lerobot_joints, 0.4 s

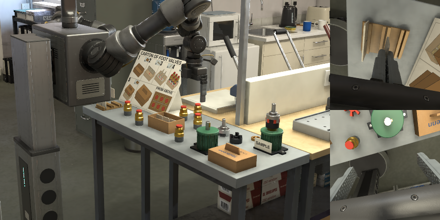R joints -39 140 38 129 -56 20 168, 419 -319 231, 0 0 -100, 0 -100 0, 110. L joints 111 61 -123 119 -73 2 56, 425 419 104, 0 0 -100, 100 2 0, 2. Torso joints 776. Base. Camera -751 -1868 754, 53 80 -29, 83 -55 1
{"right_j1.pos": -38.8, "right_j2.pos": 140.4, "right_j3.pos": 38.0, "right_j4.pos": 128.8, "right_j5.pos": -56.0, "right_j6.pos": 20.5, "right_j7.pos": 167.8, "right_grip.pos": 100, "left_j1.pos": 110.7, "left_j2.pos": 61.2, "left_j3.pos": -122.8, "left_j4.pos": 118.7, "left_j5.pos": -72.6, "left_j6.pos": 1.6, "left_j7.pos": 56.1, "left_grip.pos": 2, "t1.pos": 776.0, "forward.pos": 0.0, "left.pos": 0.0, "turn_left.pos": 0.0}

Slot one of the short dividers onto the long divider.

{"right_j1.pos": -38.8, "right_j2.pos": 140.4, "right_j3.pos": 38.1, "right_j4.pos": 129.0, "right_j5.pos": -56.0, "right_j6.pos": 20.5, "right_j7.pos": 167.9, "right_grip.pos": 100, "left_j1.pos": 111.3, "left_j2.pos": 48.8, "left_j3.pos": -116.8, "left_j4.pos": 122.9, "left_j5.pos": -73.8, "left_j6.pos": 5.8, "left_j7.pos": 56.7, "left_grip.pos": 0, "t1.pos": 776.0, "forward.pos": -0.1, "left.pos": 0.0, "turn_left.pos": 0.0}
